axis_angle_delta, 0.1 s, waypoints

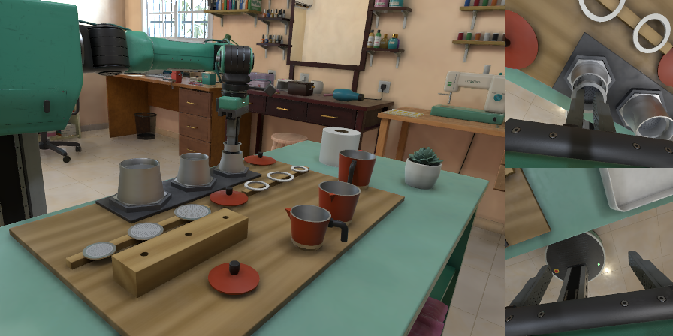R 380 -196 267, 1 0 -100, 0 -100 0, 110. L 382 450 107, 0 0 -100, 53 -85 0, 13. Base. Camera 1099 -144 337, -69 65 -31, 67 74 6

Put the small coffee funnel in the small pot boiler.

right position: 0.0 0.0 0.0; rotation: 0.36 0.93 -0.10 0.4
left position: 0.1 0.1 -0.2; rotation: -0.05 -0.97 -0.24 0.2; gripper: 1.7
base: 0.0 0.0 0.0
